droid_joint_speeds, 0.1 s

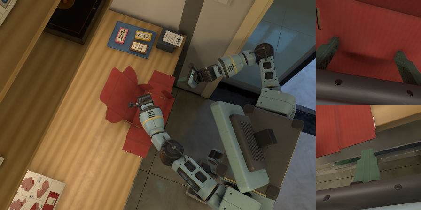R joints 83 70 -88 116 35 -39 64, 517 -314 14, 64 20 -74, 15 -98 -14, 0. L joints 105 -11 -108 33 105 -79 51, 585 -26 16, -9 -1 -100, 15 -99 0, 99. Torso joints 446. Base. Camera 392 440 1591, 10 -33 -94, -88 -47 7

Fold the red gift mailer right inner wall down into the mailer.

[-0.10, -0.16, 0.00, -0.22, -0.09, 0.09, 0.03, 1.00, -0.01, -0.01, 0.00, -0.03, 0.00, -0.01, -0.02, 0.10, 0.000, 0.000, 0.000, 0.00]
